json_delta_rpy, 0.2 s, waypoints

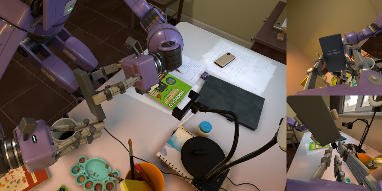R 471 -463 947, 59 78 -21, 77 -62 -16, 13. L 457 -413 1027, -50 -87 0, -75 43 -50, 65. Camera 659 -656 1406, -19 59 -78, 92 38 6

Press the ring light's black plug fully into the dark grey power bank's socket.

{"right": {"position": {"x": -6.0, "y": 4.0, "z": 14.0}, "rotation": {"roll": 0.5, "pitch": -0.1, "yaw": 0.1}, "grip": 0.00}, "left": {"position": {"x": -0.1, "y": -0.7, "z": -1.0}, "rotation": {"roll": 0.2, "pitch": -0.1, "yaw": 0.1}, "grip": 0.43}}
